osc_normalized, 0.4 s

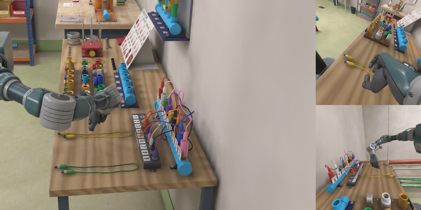R 405 -55 63, -32 -1 -95, 0 100 -1, 12, tips 17 28 106, 17 66 108, 6 44 75, -10 40 66, -21 39 59. Base. Camera 369 -1564 915, 18 88 -44, 98 -18 5

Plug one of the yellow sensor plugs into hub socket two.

[-0.301, 0.117, -0.168, -0.004, 0.267, 0.002, 0.74, 0.000, 0.000, 0.000, 0.000, 0.000, 0.000, 0.000, 0.000, 0.000, 0.000, 0.000, 0.000, 0.000, 0.000, 0.000, 0.000, 0.000, 0.000]
